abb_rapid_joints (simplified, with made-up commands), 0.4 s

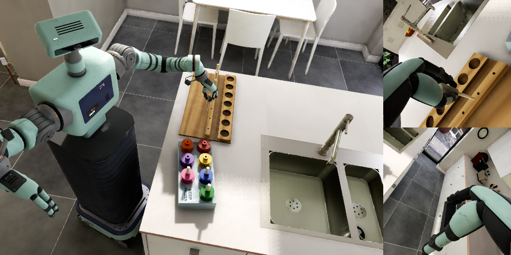R joints -18 106 70 92 148 -127 60, 313 -465 503, 0 0 -100, 100 0 0, 81, tips 13 -10 103, 18 89 104, 3 90 105. L joints 13 52 10 125 84 -118 69, 414 383 172, 0 1 -100, -99 -13 0, 5, tips 13 -29 104, 21 -46 105, 5 -48 105. Torso joints 356. Base. Camera 728 -578 1160, -24 59 -77, 89 46 8
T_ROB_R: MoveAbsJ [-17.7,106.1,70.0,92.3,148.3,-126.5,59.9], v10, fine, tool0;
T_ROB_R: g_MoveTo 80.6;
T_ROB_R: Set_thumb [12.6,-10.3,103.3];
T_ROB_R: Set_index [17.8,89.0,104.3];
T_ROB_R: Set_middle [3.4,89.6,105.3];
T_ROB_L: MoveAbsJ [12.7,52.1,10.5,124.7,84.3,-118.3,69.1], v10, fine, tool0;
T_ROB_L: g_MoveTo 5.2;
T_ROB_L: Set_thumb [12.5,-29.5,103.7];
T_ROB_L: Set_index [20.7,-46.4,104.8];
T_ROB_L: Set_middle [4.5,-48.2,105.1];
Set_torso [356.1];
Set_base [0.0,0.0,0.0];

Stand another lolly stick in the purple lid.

T_ROB_R: MoveAbsJ [-17.8,106.0,69.9,92.4,148.3,-126.4,59.8], v10, fine, tool0;
T_ROB_L: MoveAbsJ [26.5,50.6,-6.1,128.1,86.6,-124.8,83.6], v300, fine, tool0;
T_ROB_L: g_MoveTo 0.0;
T_ROB_L: Set_thumb [14.6,-43.4,98.2];
T_ROB_L: Set_index [18.7,-39.1,102.0];
T_ROB_L: Set_middle [4.4,-40.9,101.9];
Set_base [-0.1,0.0,0.0];
